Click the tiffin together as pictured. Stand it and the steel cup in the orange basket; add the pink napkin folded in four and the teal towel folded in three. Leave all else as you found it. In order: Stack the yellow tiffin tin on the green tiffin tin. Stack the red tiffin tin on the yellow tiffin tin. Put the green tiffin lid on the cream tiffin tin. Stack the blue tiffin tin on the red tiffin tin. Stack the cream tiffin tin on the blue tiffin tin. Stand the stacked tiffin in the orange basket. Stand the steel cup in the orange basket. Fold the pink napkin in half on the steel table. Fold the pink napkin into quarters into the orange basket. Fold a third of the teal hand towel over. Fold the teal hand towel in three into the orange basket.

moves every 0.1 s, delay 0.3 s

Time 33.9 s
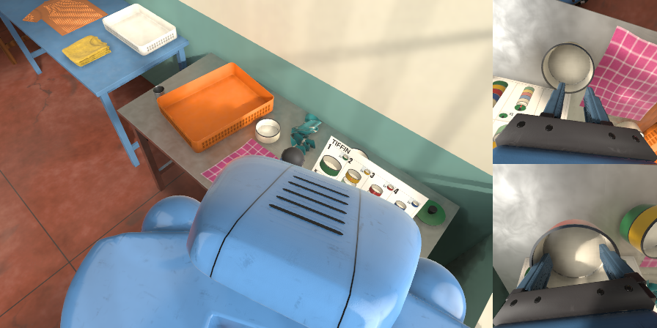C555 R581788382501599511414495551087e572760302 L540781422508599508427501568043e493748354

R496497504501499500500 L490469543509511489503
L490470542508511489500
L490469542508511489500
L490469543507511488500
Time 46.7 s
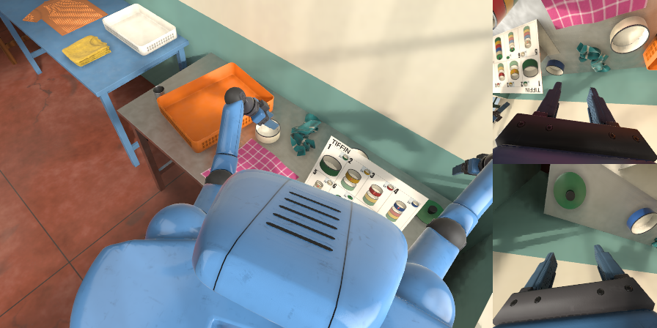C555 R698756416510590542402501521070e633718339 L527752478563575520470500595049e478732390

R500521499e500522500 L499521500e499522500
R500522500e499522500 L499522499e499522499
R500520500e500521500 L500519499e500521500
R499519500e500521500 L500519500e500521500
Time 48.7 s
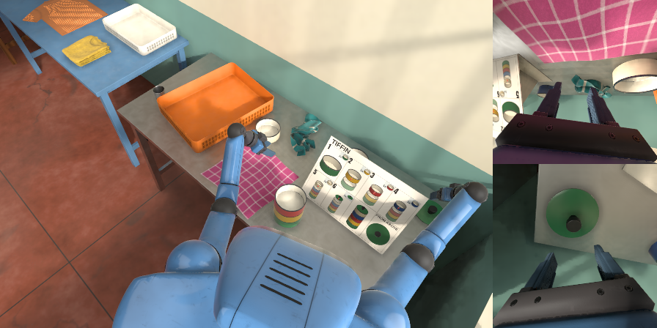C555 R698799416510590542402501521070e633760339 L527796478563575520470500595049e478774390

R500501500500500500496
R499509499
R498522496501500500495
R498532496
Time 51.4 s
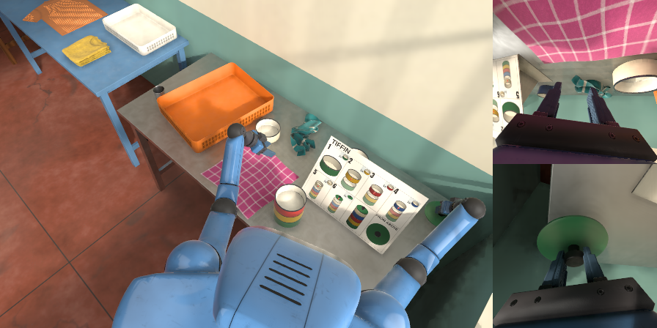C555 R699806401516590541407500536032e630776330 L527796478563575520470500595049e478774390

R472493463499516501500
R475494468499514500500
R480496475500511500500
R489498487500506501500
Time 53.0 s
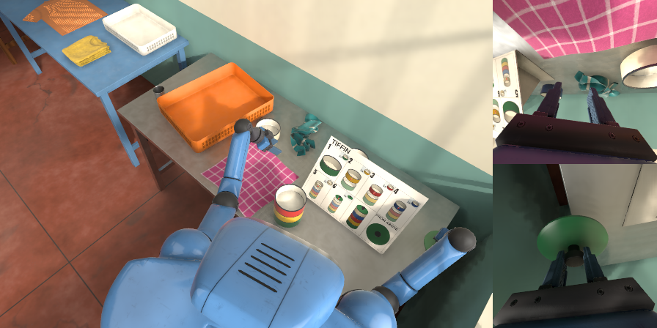C555 R683800365532590530432500573032e609795315 L537796483565575513481500598049e479774401

B520558428
B521561425
B521562423
B522563422
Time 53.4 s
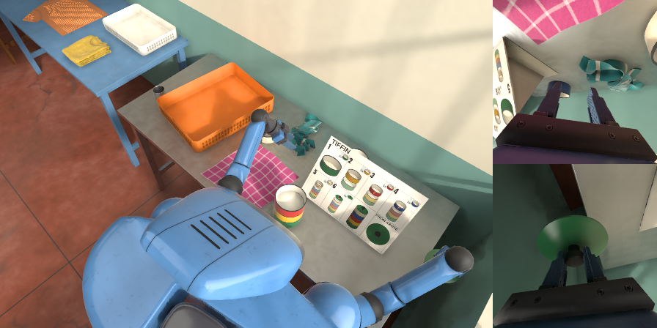C555 R677800344537590523448500586032e595795310 L558796488566575499501500600049e485774420

R500500500 B522563423
B521561426
B519557429
B518553434
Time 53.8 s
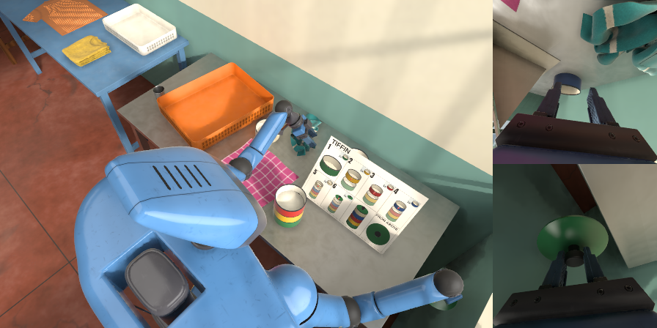C555 R664800321542590513470500595032e576795308 L583796490564575484525500597049e496774442

B516548440
B513542448
B511536456
B508528466
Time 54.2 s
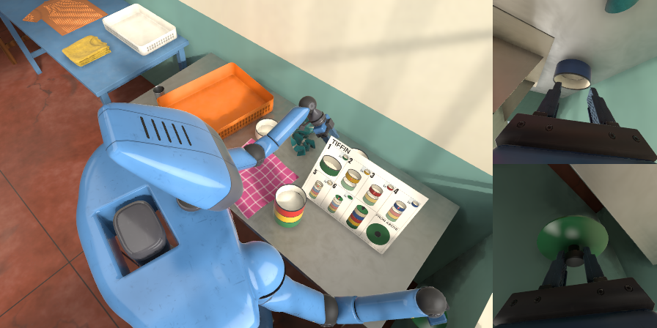C555 R650800305544590504490500600032e561795309 L605796487560575471544500590049e509774457

B506520476
B503511487
hold
hold
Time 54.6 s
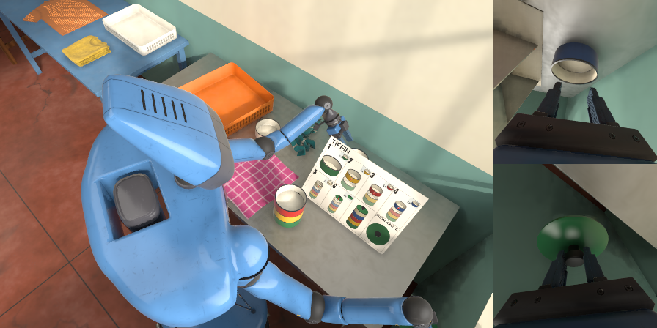C555 R641800298544590499501500600032e552795312 L616796484556575464554500584049e518774464

hold
hold
hold
hold
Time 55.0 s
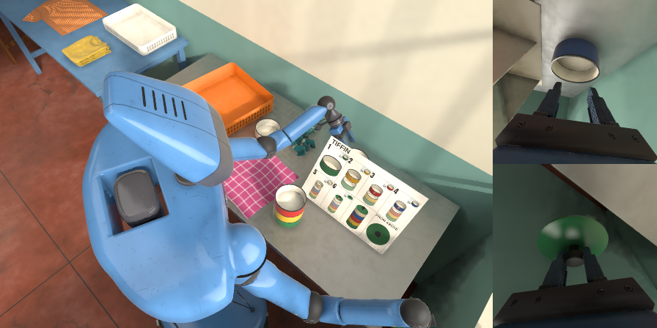C555 R640800296544590499502500600032e552795312 L617796482556575464554500584049e518774464

hold
hold
L506510495500500500505
L513522491500501500510
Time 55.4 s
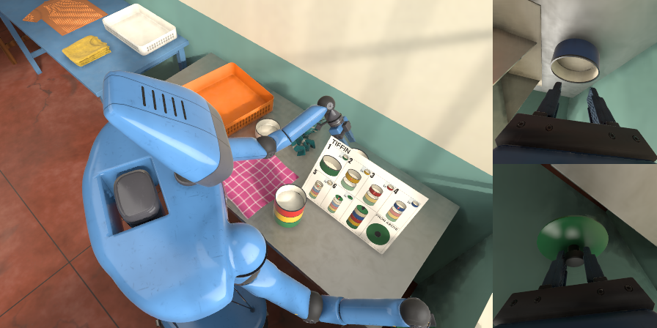C555 R640800297544590499502500600032e552795312 L617796483556575464554500584049e518774464

L516528489
L516529489500500499512
L515528490
L513524491500500499508
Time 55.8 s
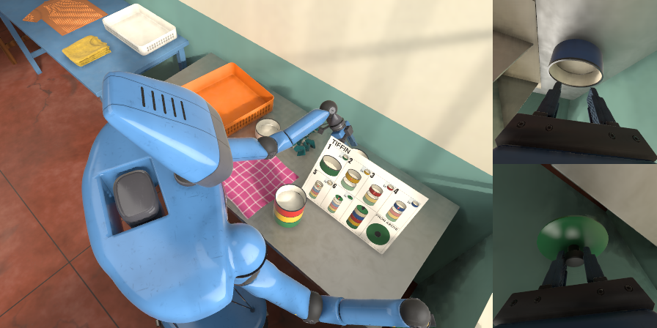C555 R640800297544590499502500600032e552795312 L621804480555575463555500583049e520773463

L510519494
L507516495500500500526
L505509497
L502505498
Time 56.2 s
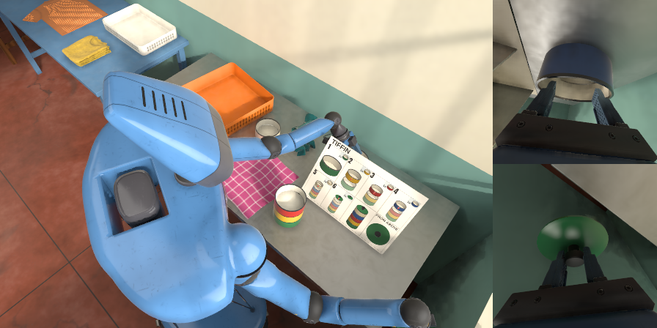C555 R640800297544590499502500600032e552795312 L627815476556574463555500583068e523769461

hold
L500504499
hold
hold
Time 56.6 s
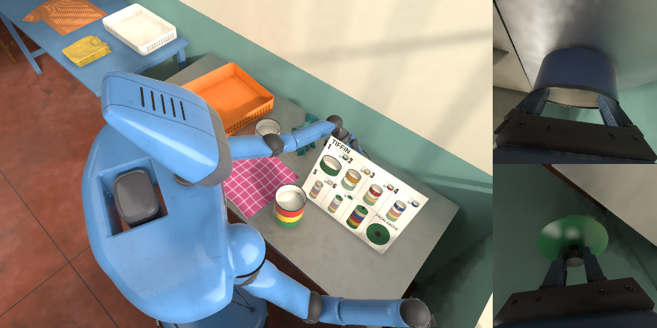C555 R640800297544590499502500600032e552795312 L629817475556574463555500583088e525767461

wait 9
R501497500e500497500 L500501499e500498499
R501492500e500492500 L500496499e500494499
R500487500e500487500 L500490499e500489499
R499483500e499483500 L500482500e500483500
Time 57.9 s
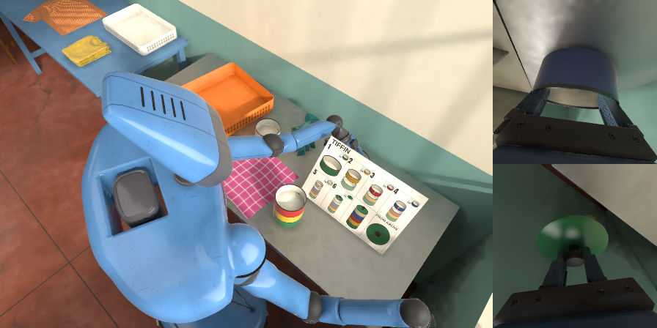C555 R640800297544590499502500600032e552795312 L629817475556574463555500583088e525767461

R499479500e500480500 L499477500e500480500
R499476500e501479500 L499474500e499481500
R499475500e502479500 L499475500e499482499
R500476500e501479500 L500477500e500481500
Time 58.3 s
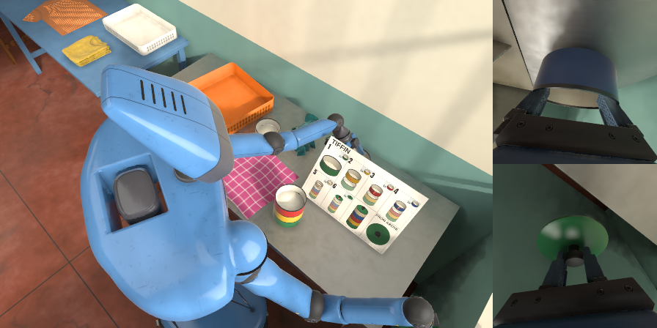C555 R640794297544590499502500600032e552787312 L629812475556574463555500583087e525760461

R500479500e500480500 L500479500e500480500
R499480500e500480500 L500479500e500480500
R499481500e499481500 L499481500e500481500
R499480500e500480500 L499480500e500481500
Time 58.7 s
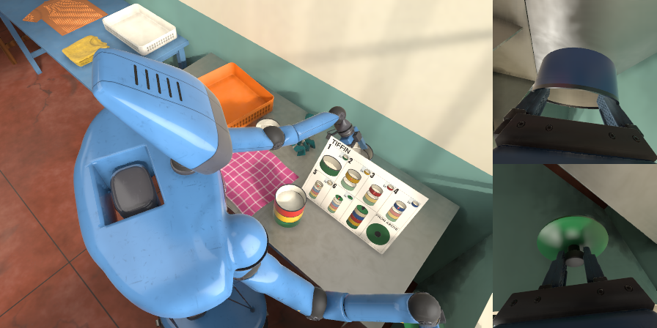C555 R640784297544590499502500600032e553780312 L629803475556574463555500583087e524753461

R499480500e500480500 L499480500e500481500
R500479500e500480500 L500479500e500481500
R500480500e500480500 L500480500e500481500
R499481500e500481500 L499480500e500481500
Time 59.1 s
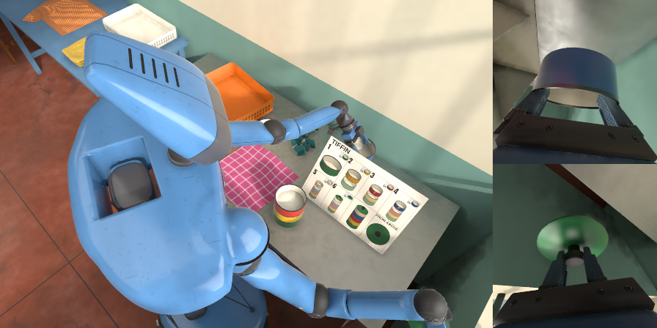C555 R640776297544590499502500600032e553772312 L629794475556574463555500583087e525745461

R499481500e499481500 L499481500e500481500
R499479499e500480500 L499479500e500481500
R500480499e500480500 L500479500e500480500
R500481500e500481500 L500481500e500480500
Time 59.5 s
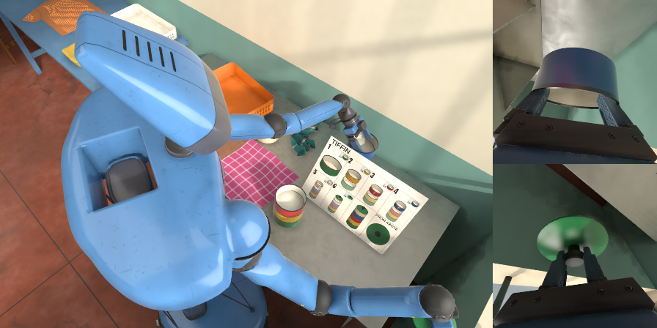C555 R640766297544590499502500600032e553761312 L629784475556574463555500583087e524734461

R499480500e500481500 L500480500e500482500
R499480500e500481500 L499480500e500482500
R500480500e500480500 L499480500e500481500
R499480500e500480500 L499480500e500481500
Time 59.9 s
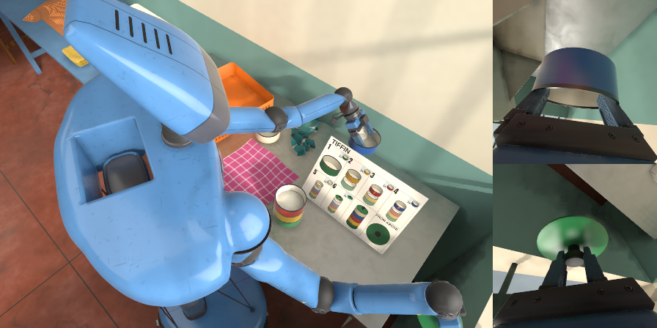C555 R640757297544590499502500600032e553752312 L629775475556574463555500583087e525725461

R499481500e499481500 L499481500e500481500
R499481500e499481500 L499481500e500481500
R500479500e500480500 L500479500e500481500
R500480500e500481500 L500480500e500481500
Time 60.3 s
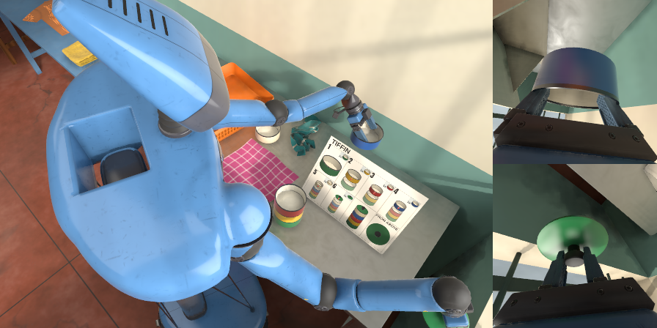C555 R640750297544590499502500600032e553746312 L629768475556574463555500583088e525719461

R499481500e500481500 L500481500e500481500
R499482500e499482500 L499481500e500481500
R499484500e498482500 L499483500e500481500
R499488500e497485501 L499488500e500483500
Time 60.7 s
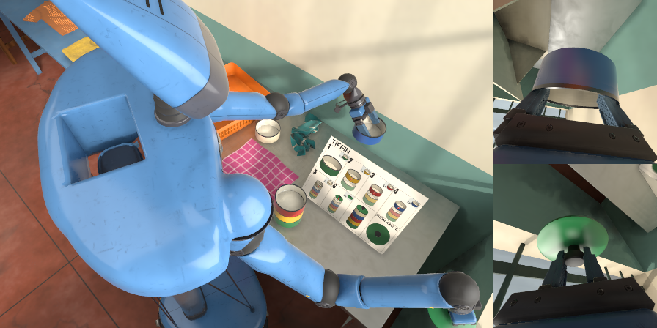C555 R640740297544590499502500600032e553735312 L629758475556574463555500583088e525708461

R500493500e498491500 L500493500e500490500
Le499496500
hold
hold
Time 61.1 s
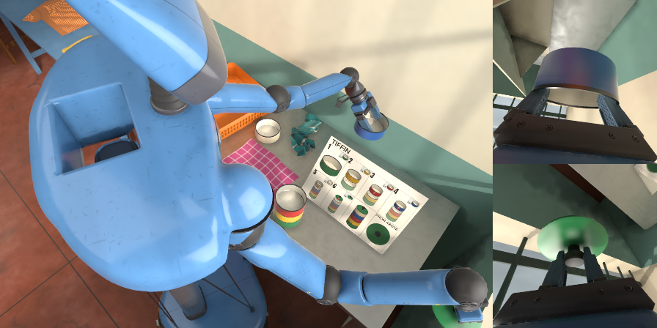C555 R640734297544590499502500600032e552729312 L629753475556574463555500583088e525702461

hold
hold
hold
hold
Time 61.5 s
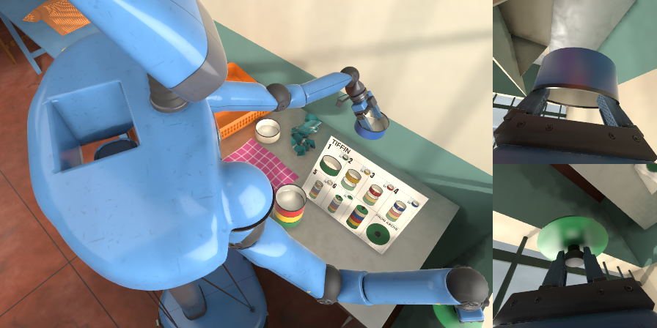C555 R640734297544590499502500600032e552729312 L629752475556574463555500583088e525701461

hold
hold
hold
hold
L499499500
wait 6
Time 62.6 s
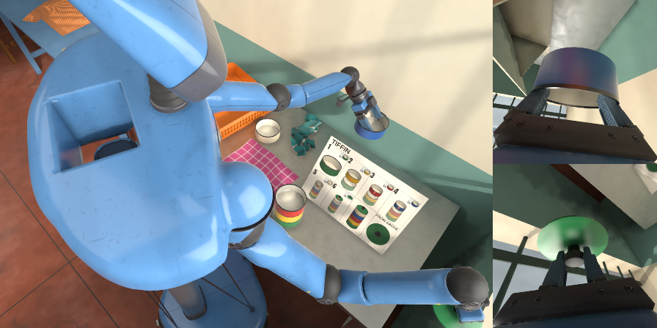C555 R640734297544590499502500600032e552729312 L629752475556574463555500583088e525701461

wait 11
L488497508500499500500
L475496517500498500500
L465496524500497500500
R498498500 L460494528500497500500
L457494530500497500500
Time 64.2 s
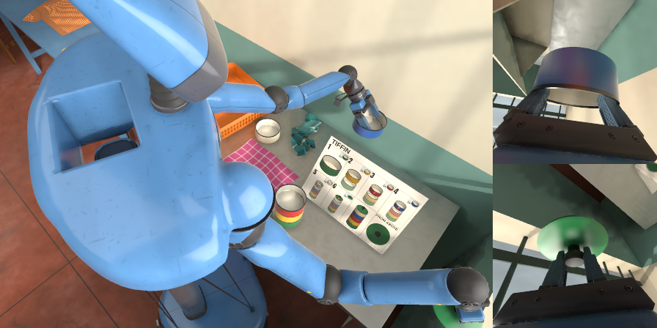C555 R640734297544590499502500600032e552729312 L625752477556574464554500584088e523704461

L456494529500497500500
L455495525500497500500
L453496520500496500500
L451497509500496500500
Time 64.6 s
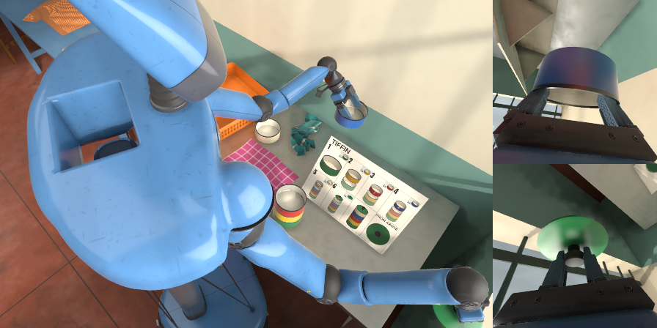C555 R640734297544590499502500600032e552729312 L605749491558574467550500587088e507720464

L450498499499495500500
L451500487499494500500
L454502477500494500500
L459503469500495500500
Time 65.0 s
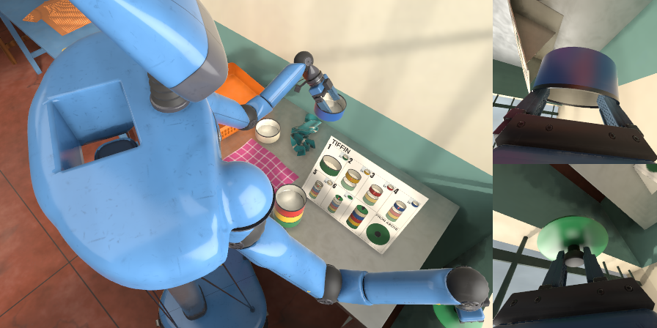C555 R640734297544590499502500600032e552729312 L584748496560574471543500590088e493731462

L463504465500495500500
L466505462499495500500
L469506460499495500500
L473507457500496500500
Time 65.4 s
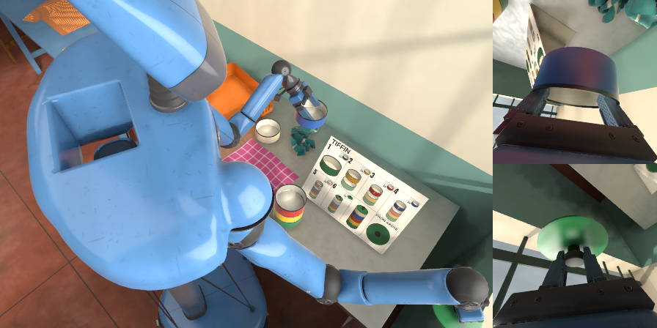C555 R640734297544590499502500600032e552729312 L565749484563574477535499594088e477743448

L477508454500496500500
L483509452499496500500
L488510452499496500500
L492511451500497500500
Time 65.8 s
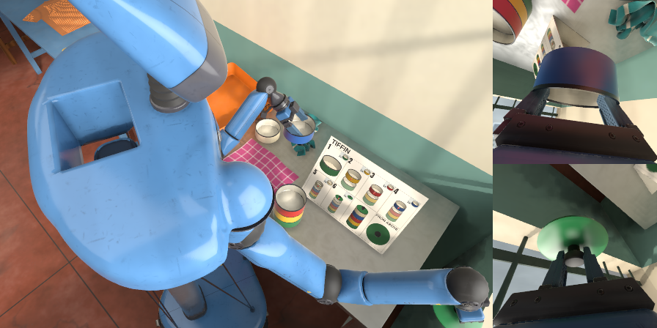C555 R640734297544590499502500600032e552729312 L553752465565574482527499596088e462749432

L495511450500497500500
L496511450499497500500
L496511451499497500500
L497511451500496500500
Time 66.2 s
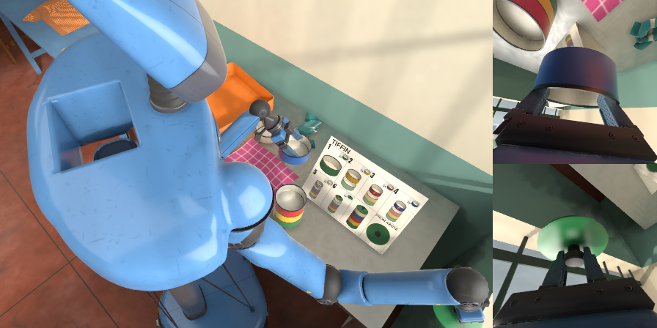C555 R640734297544590499502500600032e552729312 L549757443565574486522499598088e446750422

L497511452500496500500
L497512456
L498515465499498500500
L499519479
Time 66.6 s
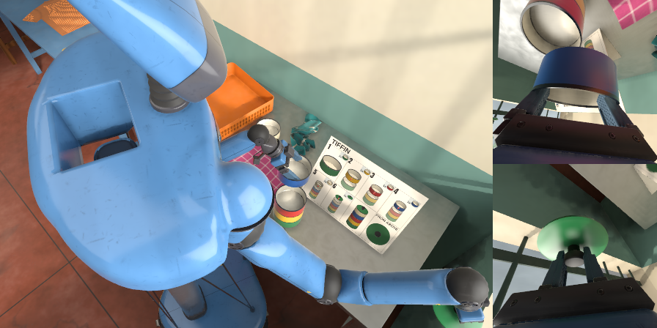C555 R640734297544590499502500600032e552729312 L548762421566575490515499599088e435749424

L499521492
L499514499
hold
hold
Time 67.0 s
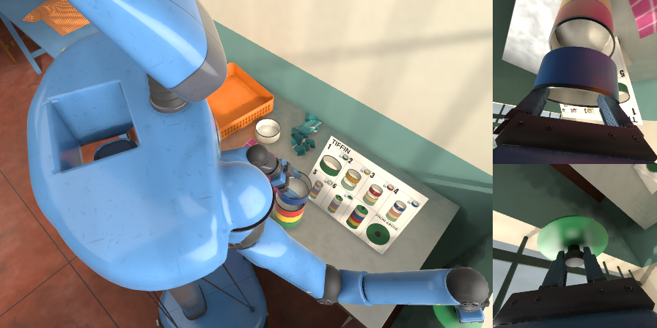C555 R640734297544590499502500600032e552729312 L547770411566575491513500599088e432748428

hold
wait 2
L500499501
hold
hold
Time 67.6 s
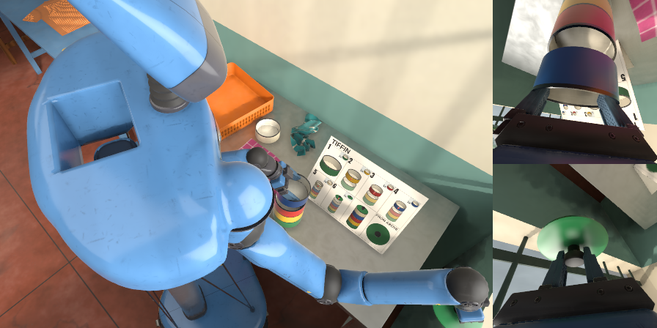C555 R640734297544590499502500600032e552729312 L547772411566575491514500599088e432748427

hold
hold
L500499500
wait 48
L499500500
L498504500500500498500
L496508500499500497500
L496509500
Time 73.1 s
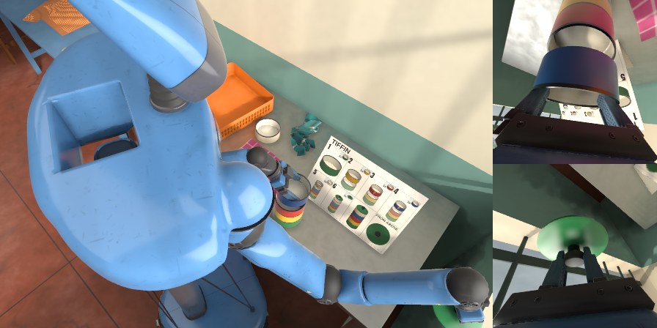C555 R640734297544590499502500600032e552729312 L547771411566575491514500599088e432748427

L498509501499500499500
L499508500
L499506500
L499505500
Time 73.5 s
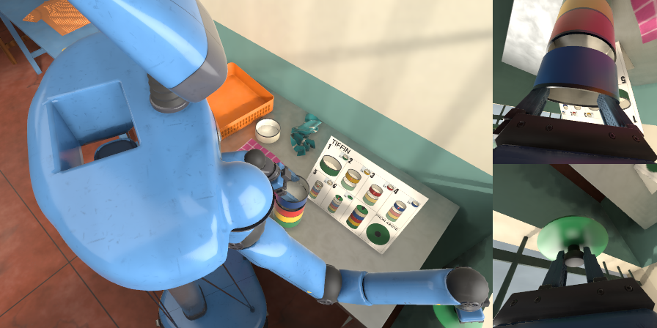C555 R640734297544590499502500600032e552729312 L546774411568573490514500599088e429747428

L500505500
hold
hold
L499499500
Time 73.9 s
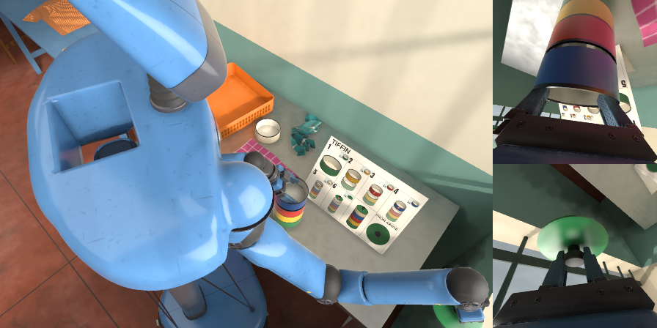C555 R640734297544590499502500600032e552729312 L546778411568572490514501599088e427747428

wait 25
L500500500500500500462
L500501500
hold
hold
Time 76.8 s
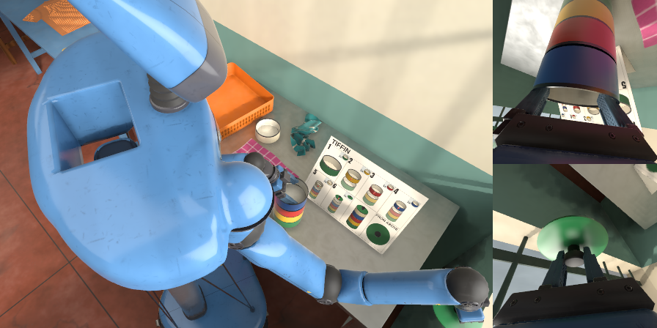C555 R640734297544590499502500600032e552729312 L546778411568572490514501599088e427747428

hold
L499500500500500501473
L499502500501500507500
L500503501502500514500
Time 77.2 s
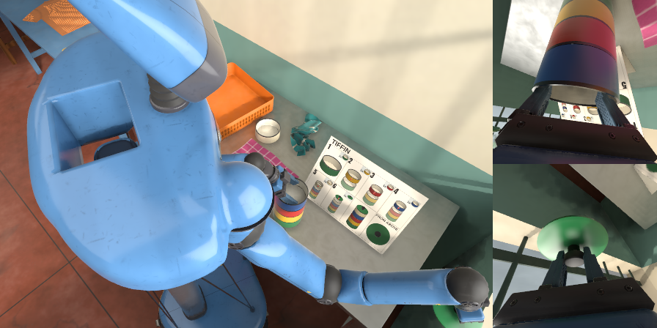C555 R640734297544590499502500600032e552729312 L546779411568572490514501599067e427747428

L500504501503500517500
L499504500503500518495
L499503500503500518500
L498503500503500517497
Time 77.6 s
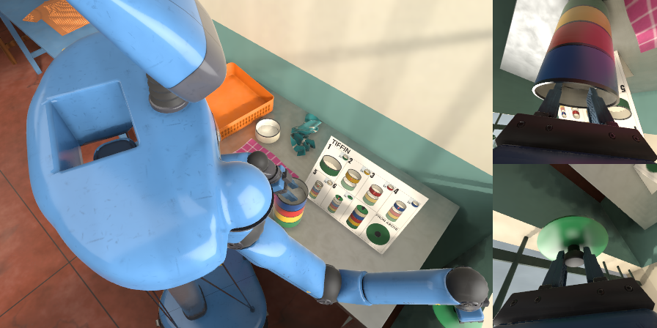C555 R640734297544590499502500600032e552729312 L546780411558581491514501599047e436749427

L498503500503500517500
L498502501502500518497
L498501501502500518500
L498501501503500516500
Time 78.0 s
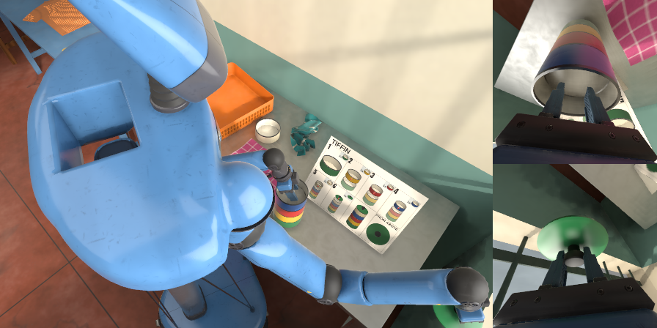C555 R640734297544590499502500600032e552729312 L545782411534594496513500599039e452750425

L499501500502500510500
L500500500
hold
hold
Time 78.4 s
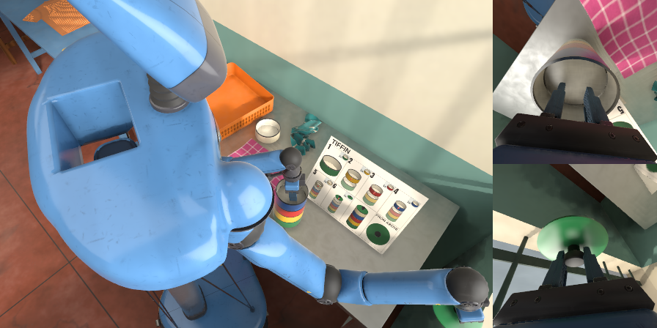C555 R640734297544590499502500600032e552729312 L545782412510599499514499599036e464749423

hold
hold
L500501500
L500504500
